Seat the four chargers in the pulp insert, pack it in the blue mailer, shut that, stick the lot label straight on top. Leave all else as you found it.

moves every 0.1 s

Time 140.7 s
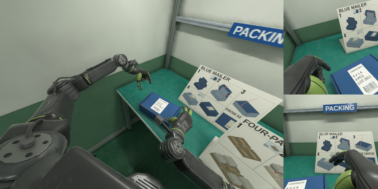C545 R543610327500564577585459534085t515497624i524596626m506597625r490541566l479539560e579620238 L506606379529591469427500432051t515498624i515408626m506456574r490459566l478461559e418573327

hold
hold
hold
hold
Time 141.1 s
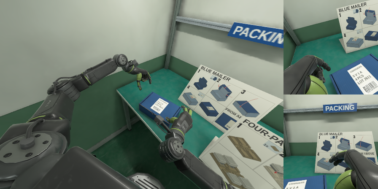C545 R543610327500564577585459534085t515497624i524596626m506597625r490541566l479539560e579620238 L506606379529591469427500432051t515498624i515408626m506456574r490459566l478461559e418574327

hold
L501498498
hold
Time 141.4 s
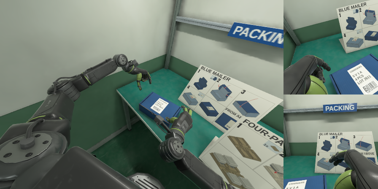C545 R543610327500564577585459534085t515497624i524596626m506597625r490541566l479539560e579620238 L506606379529591469427500432051t515498624i515408626m506456574r490459566l478461559e418574327

hold
hold
hold
hold
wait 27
done
